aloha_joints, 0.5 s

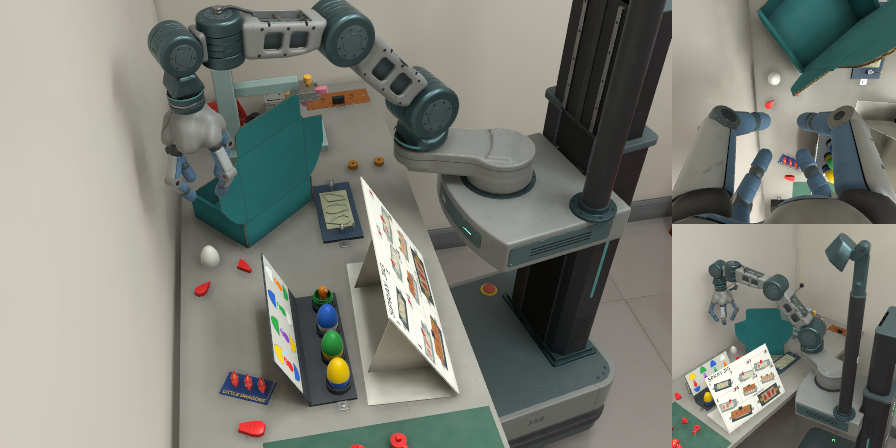R joints 31 -39 34 54 -2 93 -115, 656 -21 255, 0 0 -100, -57 82 0, 54, tips 0 -36 157, 36 0 157, 0 36 157, -37 0 158. Torso joints 485. Base. Camera 727 990 1026, -22 -71 -67, -94 33 -4
[0.538, -0.676, 0.586, 0.936, -0.033, 1.624, -2.011, 0.33, 0.000, -0.036, 0.157, 0.036, 0.000, 0.157, 0.000, 0.036, 0.157, -0.037, 0.000, 0.158, 0.485, 0.000, 0.000, 0.000]

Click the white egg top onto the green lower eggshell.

[0.626, -0.633, 0.814, 0.714, -0.466, 1.679, -1.766, 0.33, 0.000, -0.036, 0.157, 0.036, 0.000, 0.157, 0.000, 0.036, 0.157, -0.036, 0.000, 0.157, 0.484, 0.000, 0.000, 0.000]
